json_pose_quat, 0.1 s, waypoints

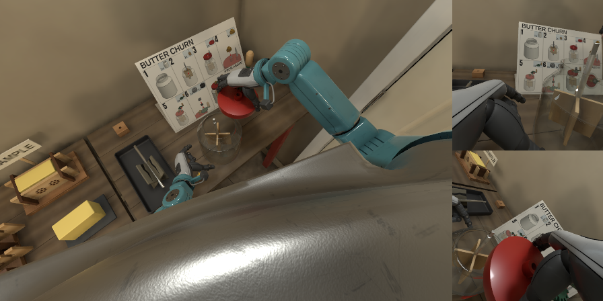R 436 -200 250, 7 -4 -100, 80 60 3, 96, tips 15 -21 118, 22 114 118, 5 113 121. L 365 -32 92, 32 -67 -67, -90 -44 0, 72, tips 15 12 123, 15 -105 123, 6 -43 74. Base. Camera 80 -22 735, 39 -15 -91, -36 -93 0
{"right": {"position": [0.436, -0.200, 0.250], "rotation": [0.041, 0.445, 0.894, -0.003], "gripper": 0.096, "thumb": [0.015, -0.021, 0.118], "index": [0.022, 0.114, 0.118], "middle": [0.005, 0.113, 0.121]}, "left": {"position": [0.365, -0.032, 0.092], "rotation": [0.217, 0.775, -0.483, 0.345], "gripper": 0.072, "thumb": [0.015, 0.012, 0.123], "index": [0.015, -0.105, 0.123], "middle": [0.006, -0.043, 0.074]}, "base": [0.000, 0.000, 0.000]}

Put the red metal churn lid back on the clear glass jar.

{"right": {"position": [0.429, -0.152, 0.251], "rotation": [0.043, 0.445, 0.894, -0.003], "thumb": [0.015, 0.031, 0.124], "index": [0.020, 0.072, 0.124], "middle": [0.005, 0.093, 0.122]}, "left": {"rotation": [0.221, 0.774, -0.484, 0.342], "index": [0.015, -0.106, 0.123], "middle": [0.007, -0.043, 0.074]}}
